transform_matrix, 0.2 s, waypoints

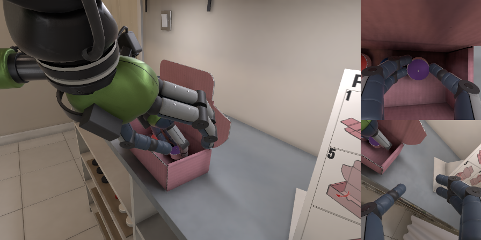R 428 -200 173, 75 -5 -66, 44 -71 55, 50, tips 0 -34 145, 12 33 147, -12 33 146. L 540 -51 39, 44 -15 -88, -7 -99 13, 30, tips 0 21 145, 12 -23 147, -12 -28 146. Base. Camera 277 -385 313, 56 71 -42, 80 -60 5
right matrix: 0.500 0.440 0.746 0.428 0.704 -0.708 -0.054 -0.200 0.504 0.553 -0.663 0.173; gripper: 0.050; thumb: 0.000 -0.034 0.145; index: 0.012 0.033 0.147; middle: -0.012 0.033 0.146
left matrix: 0.893 -0.071 0.444 0.540 -0.007 -0.989 -0.145 -0.051 0.450 0.127 -0.884 0.039; gripper: 0.030; thumb: 0.000 0.021 0.145; index: 0.012 -0.023 0.147; middle: -0.012 -0.028 0.146
base: 0.000 0.000 0.000

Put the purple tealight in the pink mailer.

right matrix: 0.499 0.439 0.747 0.427 0.707 -0.705 -0.058 -0.200 0.501 0.557 -0.663 0.173
left matrix: 0.892 -0.073 0.446 0.541 -0.007 -0.989 -0.147 -0.051 0.452 0.128 -0.883 0.026; gripper: 0.016; thumb: 0.000 0.014 0.143; index: 0.012 -0.013 0.144; middle: -0.012 -0.026 0.146
